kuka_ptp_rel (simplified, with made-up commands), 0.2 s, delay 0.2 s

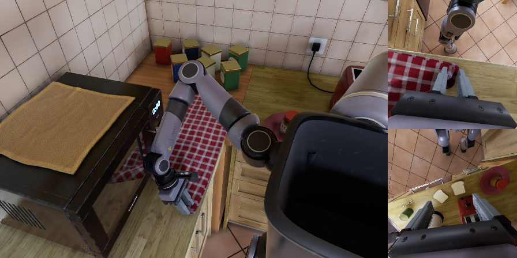R joints 154 19 -121 83 -32 98 -130, 374 -124 401, 0 0 -100, 0 100 0, 94. L joints 115 55 97 128 -112 -64 -74, -49 425 27, 5 -41 -91, -99 -10 0, 26. Torso joints 420. Camera -461 181 844, 64 33 -69, 44 -90 -2

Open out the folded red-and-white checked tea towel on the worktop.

L: PTP_REL {A1 -0.05, A2 -0.25, A3 -0.35, A4 0.16, A5 -0.17, A6 -0.34, A7 -0.05}
